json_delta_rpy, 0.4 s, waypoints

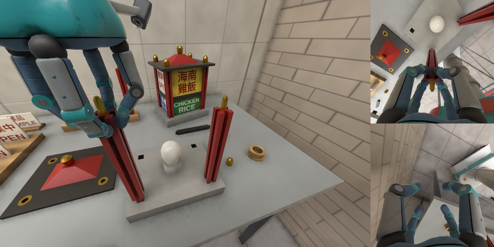R 388 -418 130, 1 0 -100, -19 98 0, 55, tips 0 -34 123, 34 0 123, 0 34 123, -34 0 123. L 255 144 224, -1 -1 -100, 52 -86 1, 13, tips 0 13 122, 13 0 122, 0 -14 122, -13 0 122. Base. Head 15 35. Camera 162 23 306, 79 21 -57, 26 -97 0

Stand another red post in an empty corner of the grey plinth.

{"right": {"position": {"x": 0.3, "y": 0.1, "z": -0.2}, "grip": 0.43, "thumb": {"thumb_x": 0.0, "thumb_y": -0.1, "thumb_z": 0.0}, "index": {"index_x": -0.3, "index_y": 0.0, "index_z": -0.1}, "middle": {"middle_x": 0.0, "middle_y": 0.1, "middle_z": -0.1}, "ring": {"ring_x": 0.6, "ring_y": 0.0, "ring_z": -0.1}}, "left": {"position": {"x": -0.1, "y": 0.1, "z": -12.4}, "rotation": {"roll": -0.1, "pitch": -0.1, "yaw": 0.2}, "grip": 0.00, "thumb": {"thumb_x": 0.0, "thumb_y": -25.3, "thumb_z": -18.5}, "index": {"index_x": -33.0, "index_y": 3.0, "index_z": -26.0}, "middle": {"middle_x": 0.0, "middle_y": 32.1, "middle_z": -24.1}, "ring": {"ring_x": 33.0, "ring_y": 3.0, "ring_z": -26.0}}, "head": {"pan": -0.1, "tilt": 0.0}}
